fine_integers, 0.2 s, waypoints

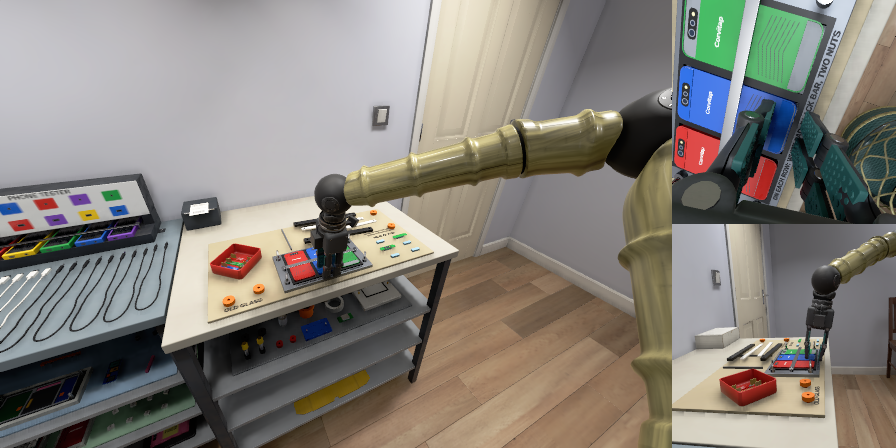R 668 -12 41, 17 6 -98, -92 -35 -18, 30. Camera 140 -5 474, 87 -4 -50, -5 -100 0
66803,-1174,4078,-24635,16909,-1548,2967

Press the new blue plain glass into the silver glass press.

66399,-1329,3878,-24702,16952,-1505,2937
